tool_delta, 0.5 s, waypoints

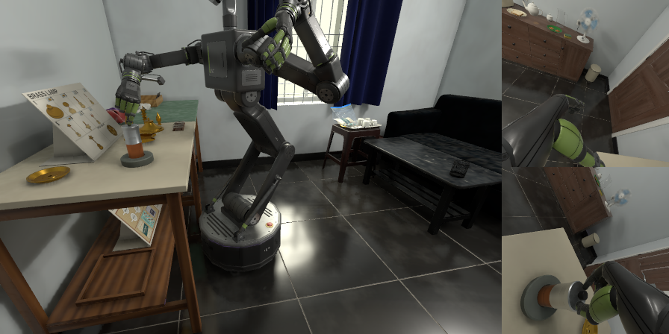R -445 200 836, -33 93 -17, 46 0 -89, 13, tips 15 28 124, 15 68 125, 7 45 64, -10 43 56, -22 41 51. L 11 -20 676, -79 57 -21, -45 -30 84, 96, tips 15 12 123, 21 -106 124, 4 -106 125, -13 -107 122, -28 -104 102. Base. Camera 1142, 0 42 91, 100 1 0

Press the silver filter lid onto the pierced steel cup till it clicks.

R499500498500500500509t500494500i499504500m500499510r500498508l500499506 L500500500 B500500500
